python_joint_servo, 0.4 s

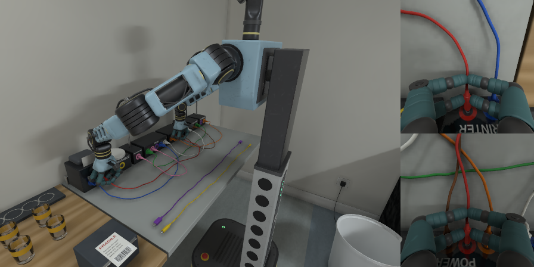R joints 61 23 -98 75 68 -66 -32, 455 -97 21, -2 0 -100, -1 100 0, 0, tips 19 -6 109, 19 7 109, -19 11 107, -19 -11 107. L joints 40 56 -67 72 70 -63 -78, 459 410 19, 1 0 -100, 4 100 0, 0, tips 19 6 109, 19 -7 109, -19 -11 107, -19 11 107. Torso joints 801. Base. Camera -232 823 566, 47 -79 -40, -85 -52 2
right.servo_j([1.058, 0.403, -1.706, 1.312, 1.188, -1.156, -0.557])
right.gripper.move(0.000)
right.move_thumb(0.019, -0.006, 0.109)
right.move_index(0.019, 0.007, 0.109)
right.move_middle(-0.019, 0.011, 0.107)
right.move_ring(-0.019, -0.011, 0.107)
left.servo_j([0.705, 0.985, -1.170, 1.252, 1.228, -1.097, -1.360])
left.gripper.move(0.000)
left.move_thumb(0.019, 0.006, 0.109)
left.move_index(0.019, -0.007, 0.109)
left.move_middle(-0.019, -0.011, 0.107)
left.move_ring(-0.019, 0.011, 0.107)
torso.move(0.801)
base.move(0.000, 0.000, 0.000)

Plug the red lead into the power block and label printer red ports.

right.servo_j([1.058, 0.379, -1.696, 1.257, 1.205, -1.156, -0.593])
right.move_thumb(0.019, 0.001, 0.103)
right.move_index(0.019, -0.004, 0.101)
right.move_middle(-0.019, 0.003, 0.102)
right.move_ring(-0.019, -0.004, 0.102)
left.servo_j([0.724, 0.950, -1.167, 1.198, 1.231, -1.108, -1.384])
left.move_thumb(0.019, 0.000, 0.104)
left.move_index(0.019, 0.004, 0.100)
left.move_middle(-0.019, -0.002, 0.101)
left.move_ring(-0.019, 0.003, 0.102)
